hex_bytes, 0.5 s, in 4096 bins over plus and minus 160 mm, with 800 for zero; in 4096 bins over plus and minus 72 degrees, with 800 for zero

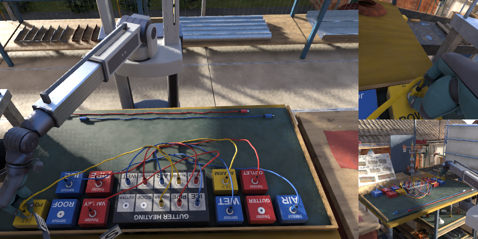R -473 779 284, 22 95 -22, -63 -3 -77, 0, tips 15 41 122, 17 62 122, 7 33 70, -8 29 64, -17 31 57. Base. Camera 849, 0 77 64, 100 0 0

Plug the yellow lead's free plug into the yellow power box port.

8077F380D78C7FC93AFFF800800800800800800800800800800800800800800800800800800
